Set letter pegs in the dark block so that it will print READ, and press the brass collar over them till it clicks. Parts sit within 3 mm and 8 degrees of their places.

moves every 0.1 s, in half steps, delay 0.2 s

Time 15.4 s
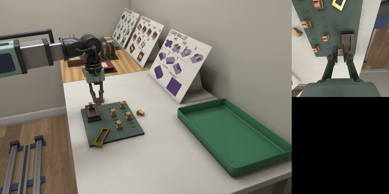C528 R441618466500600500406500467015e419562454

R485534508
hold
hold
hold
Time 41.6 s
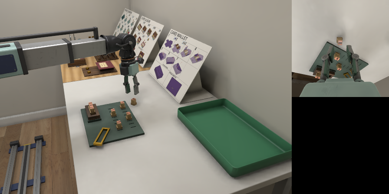C528 R480624493504600496581494442037e456567483

hold
hold
hold
hold
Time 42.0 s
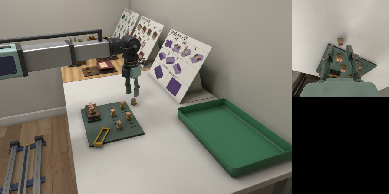C528 R480626493500600500577500436037e458568481

R501516499
R501532499501498501500
R503542500
R503544500
R500534500500498500500
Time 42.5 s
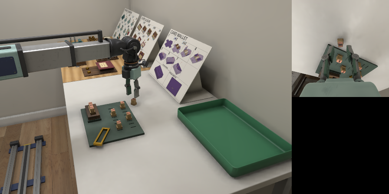C528 R480629493500600500577500436037e459571481

R500526500500498500471
R500516500
R500510500
hold
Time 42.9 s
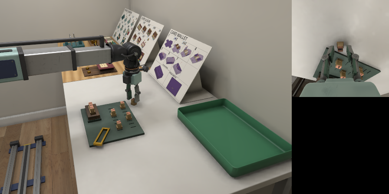C528 R480634493500600500578501437027e459576481

hold
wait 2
R499476499500494500500
R494446495500486500500
R475412480500468500500
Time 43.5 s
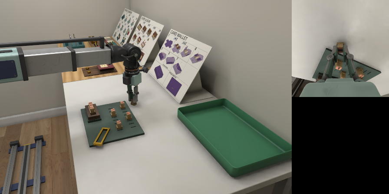C528 R480634493500600500578500437015e459575481

R452400461500452500500
R426418439499436499500
R404444421499426499500
R392472410499420499500
